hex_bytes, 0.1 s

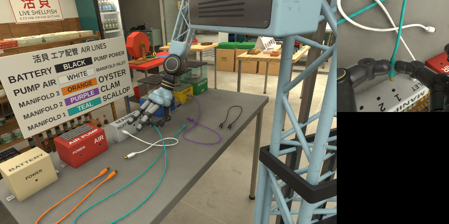R -105 448 862, -42 88 -24, -65 -47 -60, 5, tips 0 -16 156, 30 96 175, 0 12 160, -30 104 173. Base. Camera 517, -3 41 91, 100 8 0

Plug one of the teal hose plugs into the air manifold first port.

7817FC8477B38397A6FFF800800800800800800800800800800800800800800800
